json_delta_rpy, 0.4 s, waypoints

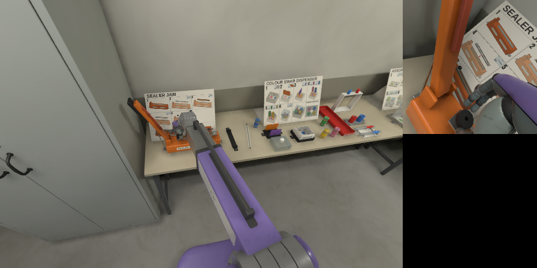R 743 167 110, -1 1 -100, 94 35 -1, 35, tips 15 23 122, 24 73 123, 6 72 123, -8 31 78, -18 32 70. Base. Head -10 47. Camera 35 158 867, 67 -12 -73, -17 -98 0

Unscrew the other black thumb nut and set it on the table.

{"arm": {"position": {"x": 0.8, "y": 0.4, "z": 0.7}, "rotation": {"roll": -0.3, "pitch": -0.8, "yaw": -5.6}, "thumb": {"thumb_x": 0.1, "thumb_y": -0.1, "thumb_z": 0.2}, "index": {"index_x": 0.0, "index_y": -0.1, "index_z": 0.5}, "middle": {"middle_x": 0.0, "middle_y": -0.1, "middle_z": 0.0}, "ring": {"ring_x": 0.0, "ring_y": -0.1, "ring_z": -0.7}, "little": {"little_x": -0.2, "little_y": 0.5, "little_z": 0.8}}, "base": {"forward": 0.1, "left": 0.0, "turn_left": 0.0}}
